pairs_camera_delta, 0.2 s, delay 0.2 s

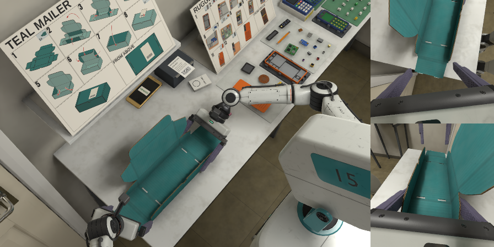R 15 117 1372, -56 80 21, -74 -59 32, 125. L -178 300 1223, 13 11 98, 94 31 -16, 128. Base. Camera 2100, 0 -48 -88

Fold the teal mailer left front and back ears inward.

R: position x=+0 y=+1 z=+2 rotation rx=+0.1 ry=+0.1 rz=-0.1 grip=-4 | L: position x=-2 y=+6 z=+23 rotation rx=-1.3 ry=+2.9 rz=+6.1 | base forward=+0 left=+0 turn_left=+0.0
